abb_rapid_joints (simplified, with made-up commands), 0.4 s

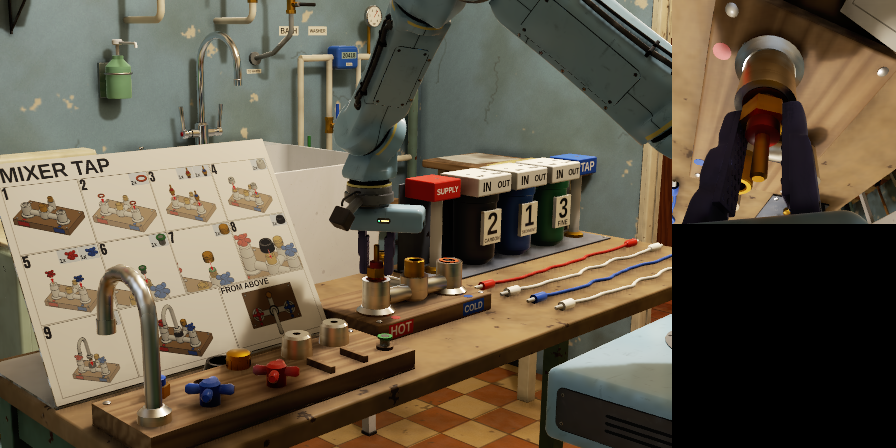R joints -33 45 -34 106 -131 -48 -131, 558 87 70, 0 0 -100, 85 53 0, 23. Torso joints 536. Base. Camera -325 1041 399, 69 -69 -20, -71 -71 0
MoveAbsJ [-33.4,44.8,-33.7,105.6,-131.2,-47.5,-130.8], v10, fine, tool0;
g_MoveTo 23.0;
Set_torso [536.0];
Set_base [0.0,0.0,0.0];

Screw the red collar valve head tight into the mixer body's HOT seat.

MoveAbsJ [-38.1,47.9,-42.7,105.9,-121.0,-52.4,-85.4], v100, fine, tool0;
g_MoveTo 14.2;
Set_base [0.0,-0.1,0.0];
